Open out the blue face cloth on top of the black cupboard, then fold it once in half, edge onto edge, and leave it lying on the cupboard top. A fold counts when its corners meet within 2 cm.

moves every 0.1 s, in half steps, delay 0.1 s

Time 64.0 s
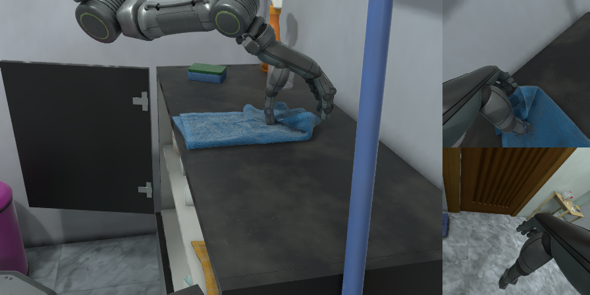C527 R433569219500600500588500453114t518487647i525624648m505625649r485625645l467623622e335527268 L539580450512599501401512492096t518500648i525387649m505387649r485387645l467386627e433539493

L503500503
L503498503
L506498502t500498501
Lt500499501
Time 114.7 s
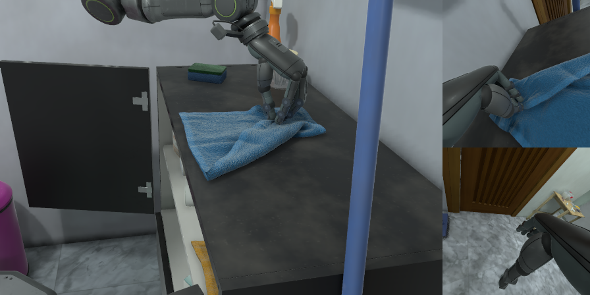C527 R433569219500600500588500453114t518487647i525624648m505625649r485625645l467623622e335527268 L529581451503600499411504545000t518456650i526440649m504439650r485439645l467438630e432532508

Lt503467486i497518493m501510495
Lt504467485i498520492m501511495
Lt505472487
L500492500
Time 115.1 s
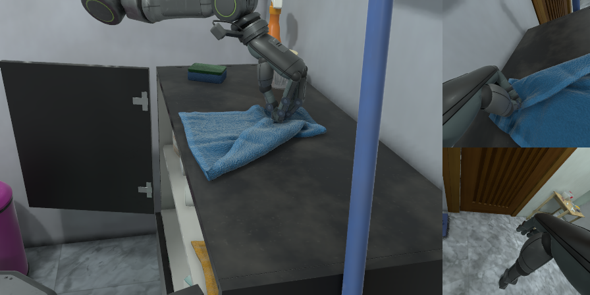C527 R433569219500600500588500453114t518487647i525624648m505625649r485625645l467623622e335527268 L529580451503600499411504545000t515449647i520440649m505442649r485443645l467440630e432532508

L501482498
L504464495
L505454493
L504460495
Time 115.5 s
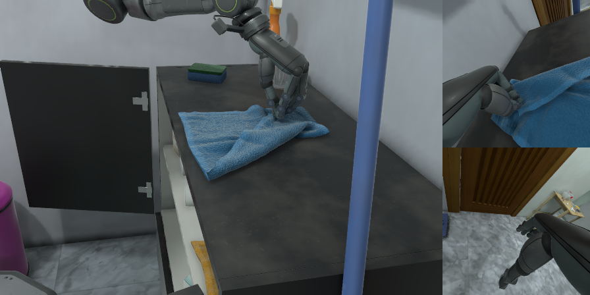C527 R433569219500600500588500453114t518487647i525624648m505625649r485625645l467623622e335527268 L530577451503600499411504545000t516449647i523440649m505443649r485443645l467440630e433532509

hold
hold
Lt503489496i502507497m500500498r500496500l500497500
Li502506497l500496500
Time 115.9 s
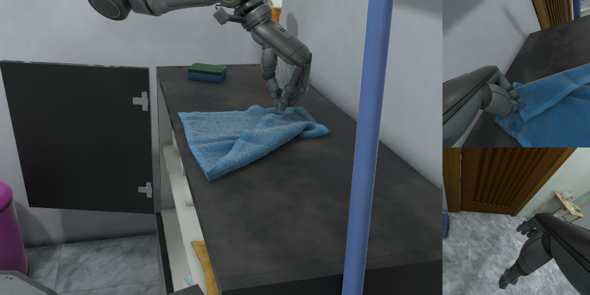C527 R433569219500600500588500453114t518487647i525624648m505625649r485625645l467623622e335527268 L530573450503600499411503545000t516449647i523440649m505443649r485443645l467440630e435530510

Lt503486495i501508496m500501498
Lt504476489i498515493m500506497
L497498501t503482492i499512495m500505498l500499500
L495500502498500499500t502491495i500506497m500499499r500496500l500496500
L494502504t501507499i501490501m500490500r500491500l500494500
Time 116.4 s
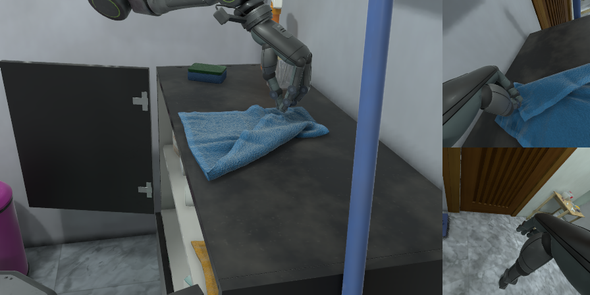C527 R433569219500600500588500453114t518487647i525624648m505625649r485625645l467623622e334527268 L530573450503600499411504545000t517447646i524438649m505441648r485439645l467437630e435530510

L492504506497500497500t500518501i500487501m500490501r500488500l500490500
L492504506t500519502i500487501m500486501l500493500
L491504507498500495500t500513502i500493500m500491501r500493500l500492500
L492502506498502495500l500494500
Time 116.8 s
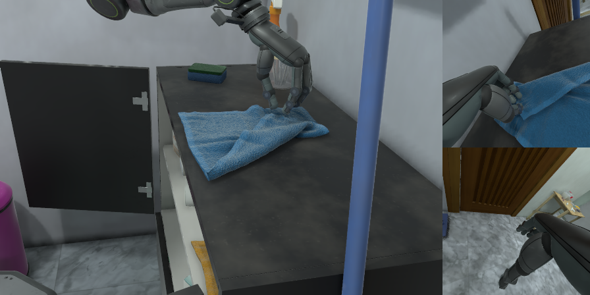C527 R433569219500600500588500453114t518487647i525624648m505625649r485625645l467623622e334527268 L530574451504600497411505545016t517461647i526426650m505429649r485427645l467427630e433530511

L492504506r500498500
L492508506498500495500t500499500
L492516506
L492524504t500499501i499501500
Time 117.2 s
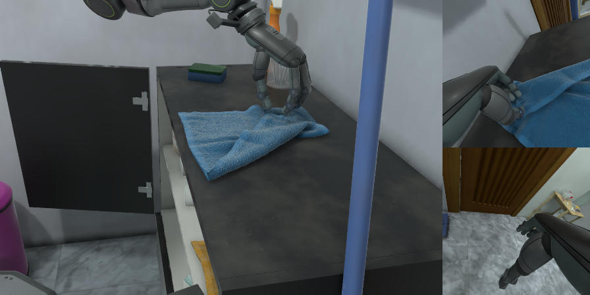C527 R433569219500600500588500453114t518487647i525624648m505625649r485625645l467623622e334527268 L529575452507600496412508546025t517466647i526423650m505424649r485424645l467421630e431530513

L495528502i499501499
L497528501
L499518502
hold
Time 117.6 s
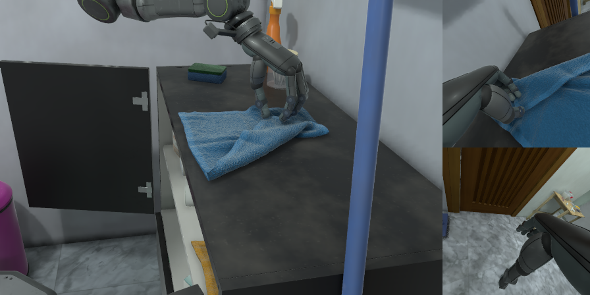C527 R433569219500600500588500453114t518487647i525624648m505625649r485625645l467623622e335527268 L528580452508600496411509546023t517465648i525424649m505424649r485424645l467421630e428532512

hold
hold
Lt501499499
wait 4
Li500501500m500502500r500502500l500502500
Lt500497501i500504500m500506500r500505500l500506500
Lr500505500
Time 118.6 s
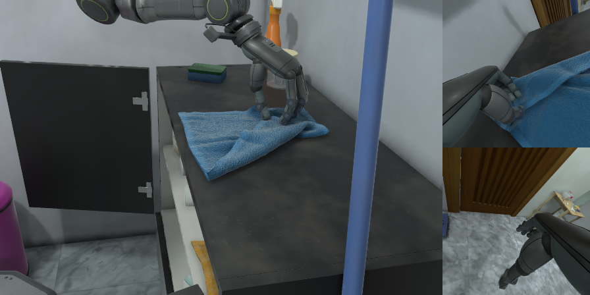C527 R433569219500600500588500453114t518487647i525624648m505625649r485625645l467623622e335527268 L528581452508600496411509545022t518464647i525424649m505424649r485424645l467421630e428533511

Lt500496500i500505500m500506499r500505500l500506500
Lt500495500i500505500m500506500r500505500l500506500
Lt500495500i500505500m500506500r500505500l500506500
Lt500495500i500505500m500505500r500505500l501506500
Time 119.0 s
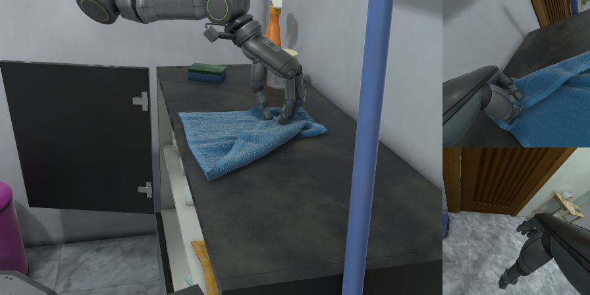C527 R433569219500600500588500453114t518487647i525624648m505625649r485625645l467623622e335527268 L528581452508600496411509545013t518461648i525429649m504430649r485430645l467428630e428533511

Lt500494500i500505500m500506499r500505500l501506500
Lt500494500i500506500m500506500r500505500l500506500
Lt500493500i500506500m500506500r500506500l500505500
Lt500492499i500507499m501507499r500506500
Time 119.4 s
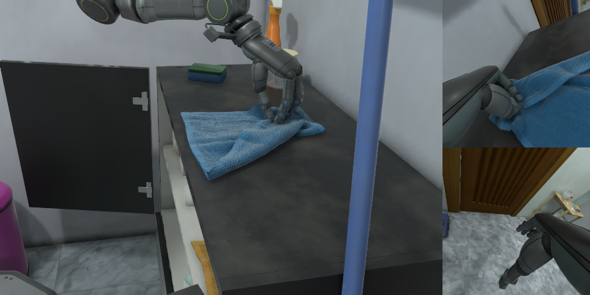C527 R433569219500600500588500453114t518487647i525624648m505625649r485625645l467623622e335527268 L528581452508600496411509545002t518456649i525435650m504437650r485437645l467437630e428533511

Lt500494498i500504499m501504498
Lt501482494i499510497m501507497
Lt502470488i499515494m501509495
L497500501t504463484i498518492m501512494
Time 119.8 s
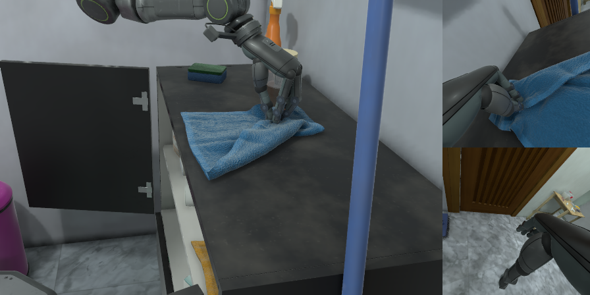C527 R433569219500600500588500453114t518487647i525624648m505625649r485625645l467623622e335527268 L528581452508600496411509546000t518455649i525439650m505439650r485443645l467440630e428533511

L500492500
L501482498m500510495
L504466495t504472487
L505454493
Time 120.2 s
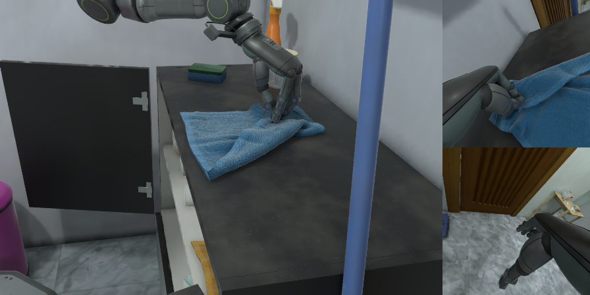C527 R433569219500600500588500453114t518487647i525624648m505625649r485625645l467623622e335527268 L528580452508600496411509545000t517446647i527439650m505442650r485443645l467440630e429532511

L504460495
hold
hold
Lt501505501i498502499m501497500r500497500l500499500
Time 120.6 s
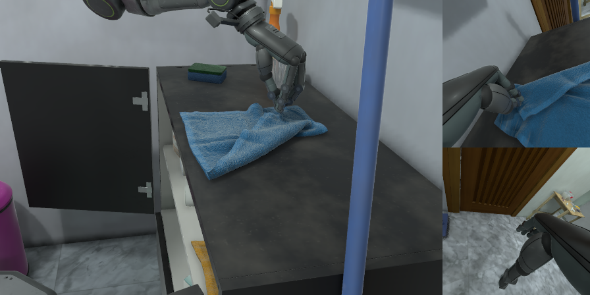C527 R433569219500600500588500453114t518487647i525624648m505625649r485625645l467623622e335527268 L529574451508600496411509545000t517445647i527439650m504443649r485443645l467440630e431530513

Li498501499r500496500l500496500
hold
Lt502485495i498510496m500503498
Lt503481493i499511495
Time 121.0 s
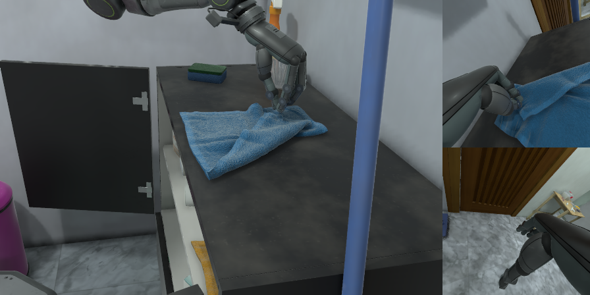C527 R433569219500600500588500453114t518487647i525624648m505625649r485625645l467623622e335527268 L529574451508600496411509545000t517449648i525438650m505440649r485439645l467437630e431530513

Lt502490497i499507498m500502499
Lt501500499i500503499m500500499
Lt501502500i500502499m500499500
Li500502499m500500499
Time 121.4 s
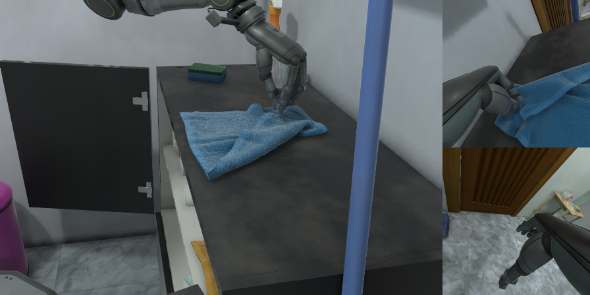C527 R433569219500600500588500453114t518487647i525624648m505625649r485625645l467623622e335527268 L529574451508600496411509545000t517448647i526438650m505439649r485439645l467436630e431530513

Lt501498499i500502499m500501500
L497498501500504500500t501500499i500501499m500499500r500498500l500498500
L497498501500512500500t500508501i500493501m500493501r500492500l500493500
L497498503500522500500t500516501i500488501m500490500r500488500l498488500
L495500502500532500500t500516501i499486500m500488500r501492499l501491500
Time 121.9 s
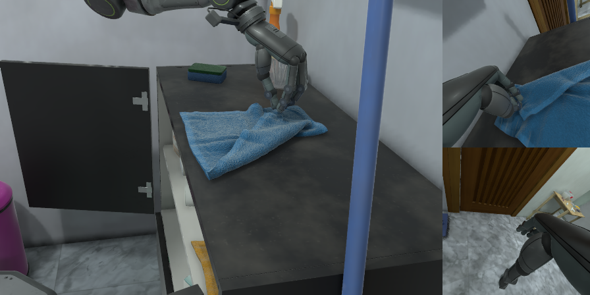C527 R433569219500600500588500453114t518487647i525624648m505625649r485625645l467623622e335527268 L529574451508600495413509549001t517453647i526434650m504435649r485434645l467432630e431530513

L495500502500538500500m500490500r500491500l501492500
L493502502502542501500t501504500l501495500
L493500502502544501500i500499500
L495500502501546503500
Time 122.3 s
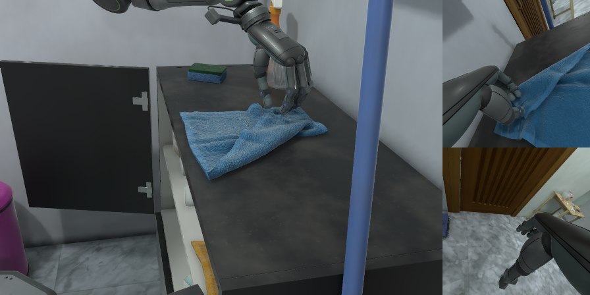C527 R433569219500600500588500453114t518487647i525624648m505625649r485625645l467623622e335527268 L528574451506600495427508568025t517466648i525422649m504423649r485423645l467421630e433527515

L495498502501546503500t500499500i500501500
L494500500501546503500
L493500502502544501500
L494500500500544500500
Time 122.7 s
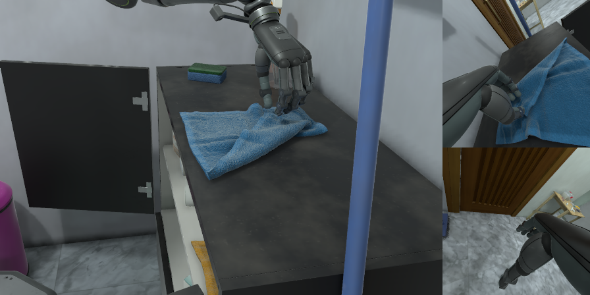C527 R433569219500600500588500453114t518487647i525624648m505625649r485625645l467623622e335527268 L527575451503600495449506585024t518465648i525423649m504423649r485423645l467421630e438524515

L495506502500540500500
L496518501499532502500
L496528501501520503500
L496532501
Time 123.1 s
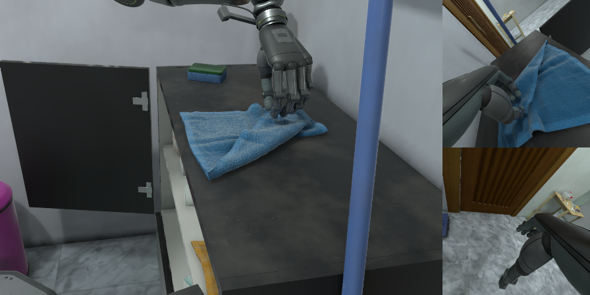C527 R433569219500600500588500453114t518487647i525624648m505625649r485625645l467623622e334527268 L526577452502600494469506595024t518465648i525423649m504423649r485423645l467421630e443522513

L497524501
hold
hold
hold
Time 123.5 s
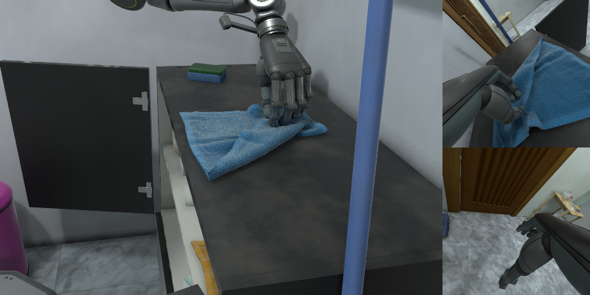C527 R433569219500600500588500453114t518487647i525624648m505625649r485625645l467623622e334527268 L526581452501600494471506596024t518465648i525423649m504423649r485423645l467421630e444524510

L498500499
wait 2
Lt501501501
hold
Lt501499500i500502500m500502500r500502500l500503500
Lt500495500i500506500m500505500r500505500l500506500
Lt500494500r500505500
Li500506500m500505500r500506500l500506500
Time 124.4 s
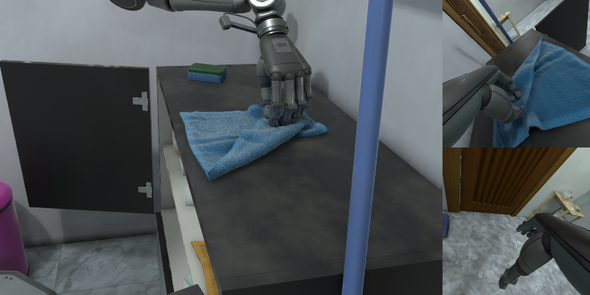C527 R433569219500600500588500453114t518487647i525624648m505625649r485625645l467623622e334527268 L526581452501600495471505596021t518464648i525426650m504425649r485425645l467424630e444524510

Lt500494500i500506500m500505500r500506500l500506500
Lt500494500i500507500m500505500r500506500l500506500
Lt500494500i500507500m500506500r500506500l500506500
Lt500493499i500508499m500506500r500506500l500506500
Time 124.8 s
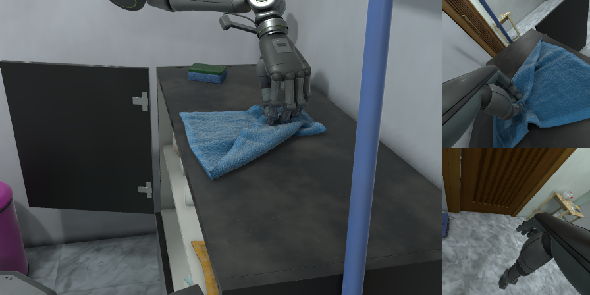C527 R433569219500600500588500453114t518487647i525624648m505625649r485625645l467623622e334527268 L526581452501600495471506596009t518458649i525432650m504431649r485433645l467431630e444524510

Lt500492499i500509498m500506499r500506500l500506499
Lt500495499i499508498m500507499r500506500l501505499
Lt501497499i499504499m500507499
Lm501507499
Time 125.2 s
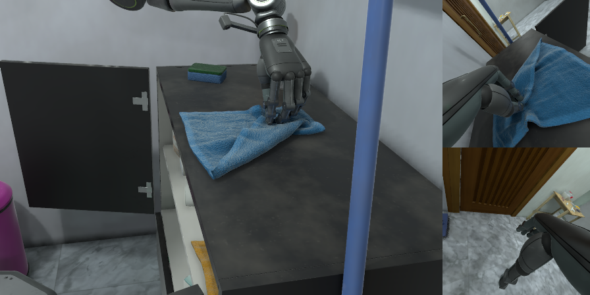C527 R433569219500600500588500453114t518487647i525624648m505625649r485625645l467623622e334527268 L526581451501600495471506596002t517456649i526437650m504437650r485440645l467439630e444524510

Lt502483495i499509497m501504498
Lt503471490i499515494m501505496
L499500502t504462484i498520491m501508494
L500492500i497520492
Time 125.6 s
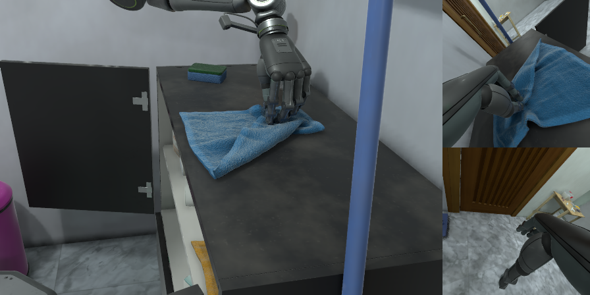C527 R433569219500600500588500453114t518487647i525624648m505625649r485625645l467623622e335527268 L526581451501600495471506596000t518455649i526438650m505438650r485442645l468440630e444524510

L501482498t504466485
L501464496
L502452494
L502460494
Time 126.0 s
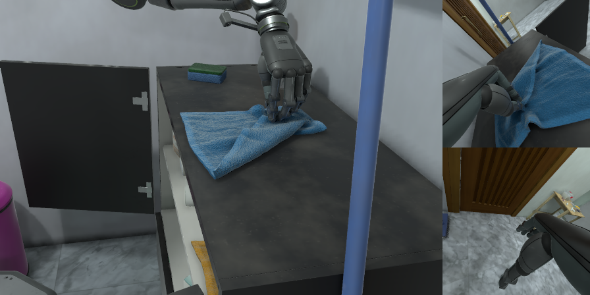C527 R433569219500600500588500453114t518487647i525624648m505625649r485625645l467623622e335527268 L527578451501600495471505596000t516453649i522438650m505438649r485442645l468440630e444523511

hold
hold
hold
hold
L495508502
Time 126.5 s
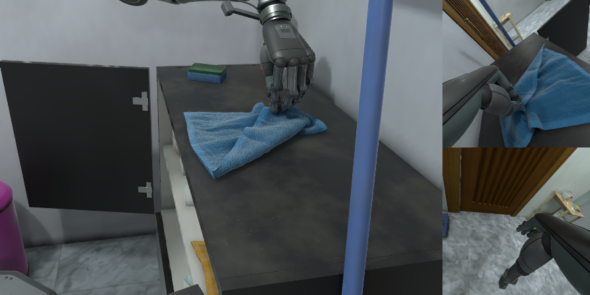C527 R433569219500600500588500453114t518487647i525624648m505625649r485625645l467623622e334527268 L527574451501600495471505596000t516453649i521438650m505438649r485442645l468440630e445521512

L492520504501500498500
L492528504501498498500
L495528502
L497526503
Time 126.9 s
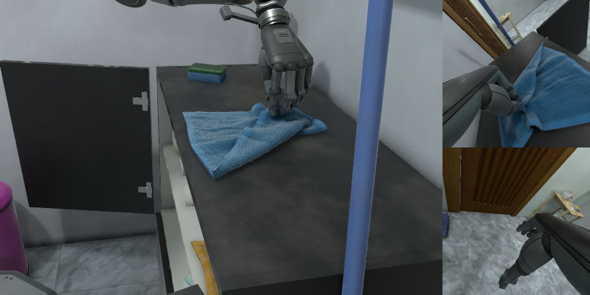C527 R433569219500600500588500453114t518487647i525624648m505625649r485625645l467623622e334527268 L526577451502600495471506596000t516453649i521438650m505438649r485442645l468440630e444523511

L497522501m501509495
L498514499t504478490i502511495m500503497r500495500l498495501
Lt502500497i503494500m500491499r500489500l498485501
Lt501516500i503484500m500489499r499475502l499482501
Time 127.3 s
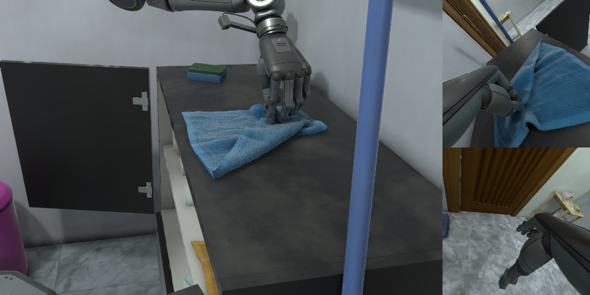C527 R433569219500600500588500453114t518487647i525624648m505625649r485625645l467623622e334527268 L526581451502600495471506595000t517453648i522437650m505437649r485441645l467439630e443524510

Lt501519500i502483499m500486500r500481501l501487500
L497500501t500519501i501484499m500487501r500489499l501492499
Lt500513500i501489498m500493501r501498498l501494499
Lm500497501
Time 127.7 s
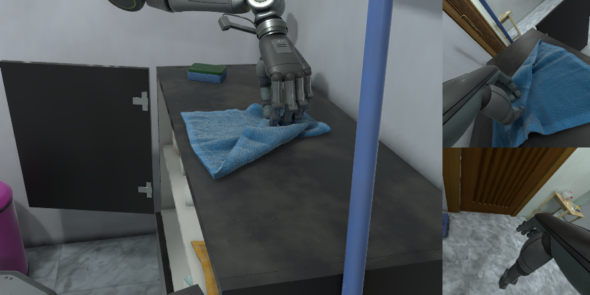C527 R433569219500600500588500453114t518487647i525624648m505625649r485625645l467623622e335527268 L526581451502600495471505595029t518468647i525420649m505422648r485419646l467421630e443524510

Li500499500
Lt501494500m500501500r500503500l500502500
Lt501482497i499507500m500503499
Lt502471493i499512498m500506498r500502500
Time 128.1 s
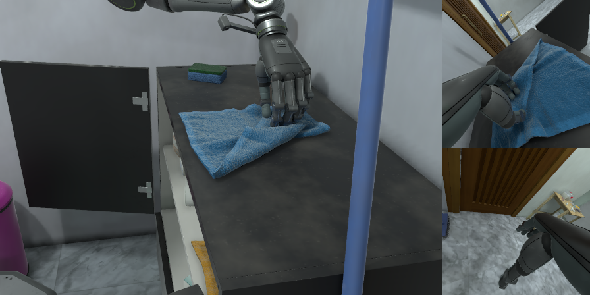C527 R433569219500600500588500453114t518487647i525624648m505625649r485625645l467623622e334527268 L526581451502600495471505595037t518472647i526415648m505420649r485419645l467417630e443524510

Lt502474492i499512498m500506498
Lt501488497m500505499r500502500l500502500
Lt500502502i500501500r500504500l500504500
Lt499506503i500500501r500504500l500504500
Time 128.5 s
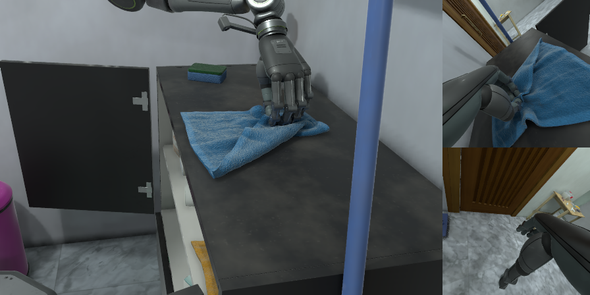C527 R433569219500600500588500453114t518487647i525624648m505625649r485625645l467623622e334527268 L526581451502600495471505595004t519447641i525425647m505425647r485421645l467419630e443524510

Lt499507503i500499501m500501501r500504500l500504500
Lt499507503i500498501m500500501
Lt500506502r500502500l500502500
Lt500505502r500502500l500502500
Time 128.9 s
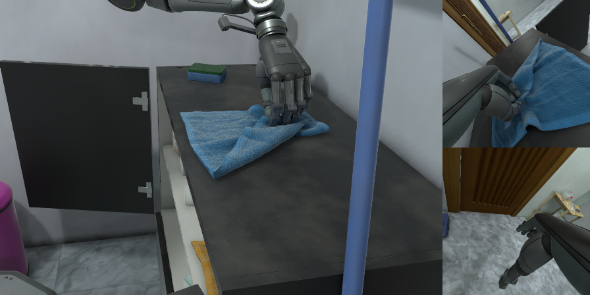C527 R433569219500600500588500453114t518487647i525624648m505625649r485625645l467623622e334527268 L526581451502600495471505595011t518454645i525424648m505427648r485427645l467425630e443524510

Lt500504501
Lt500503501m500500501
L498492499t500503501i500498501
L498476499
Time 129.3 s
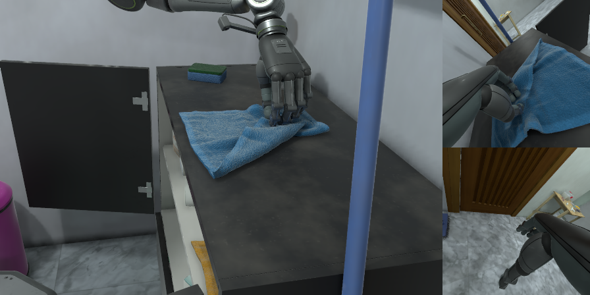C527 R433569219500600500588500453114t518487647i525624648m505625649r485625645l467623622e334527268 L526581451502600495471505595016t518459647i525423649m505427649r485429645l467426630e443524510

L496460499
L494450500t500502500i500501500m500499500r500499500l500499500
L492456499t500503500i500503500r500497500l500497500
L494472500i500504500m500498500r500496500l500496500
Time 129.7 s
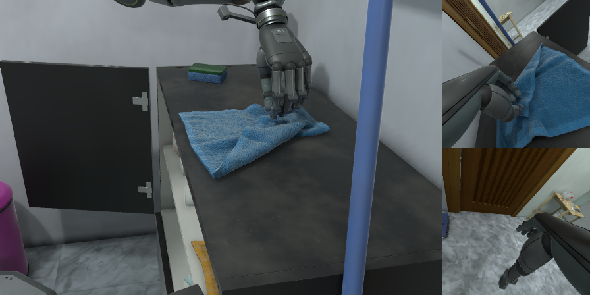C527 R433569219500600500588500453114t518487647i525624648m505625649r485625645l467623622e334527268 L526575451502600495470505595019t518461648i525422649m505427649r485428645l467426630e443522512

hold
hold
hold
L499510504500502500500m500501500
L498522506
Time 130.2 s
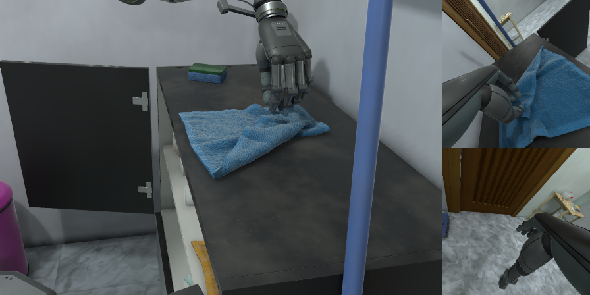C527 R433569219500600500588500453114t518487647i525624648m505625649r485625645l467623622e334527268 L525573451502600495470505595021t518463648i525425649m505425649r485425645l467422630e444521513

L498532506
L500532506502500501500
L498530506
L499524504
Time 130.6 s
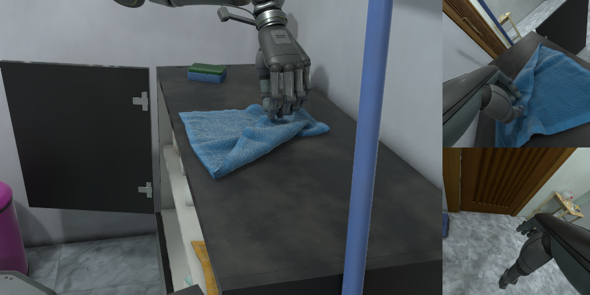C527 R433569219500600500588500453114t518487647i525624648m505625649r485625645l467623622e334527268 L525577452502600495471505596020t518463648i525425649m505426649r485425645l467422630e443523512

L497514501500500500500
hold
hold
Lt500500501
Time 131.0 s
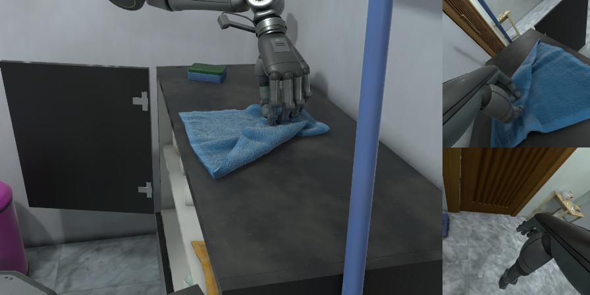C527 R433569219500600500588500453114t518487647i525624648m505625649r485625645l467623622e334527268 L526581452501600496471505596020t518463648i525426649m505426649r485425645l467422630e443524511

hold
Lt500499500
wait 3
Lt500498500i500502500m500502500r500501500l501502500
Lt500495500i500506500m500505500r500505500l500505500
Lm500505500
Lt500495500i500506500m500505500r500505500l500505500
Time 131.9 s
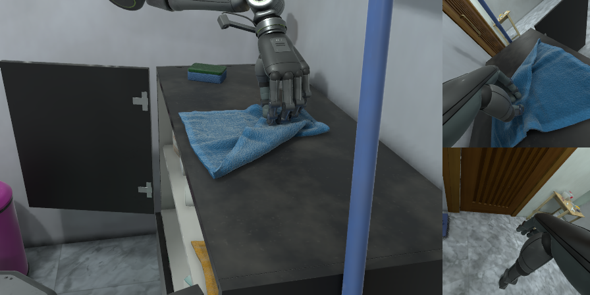C527 R433569219500600500588500453114t518487647i525624648m505625649r485625645l467623622e334527268 L526581452501600496471505596013t518460648i525429650m505429649r485428645l467426630e443524511

Lt500495500i500506500m500505500r500505500l500505500
Li500506500m500505500r500505500l500505500
Lt500495500i500507500m500506500r500505500l500505500
Lt500494500i500508499m500506500r500505500l501505500
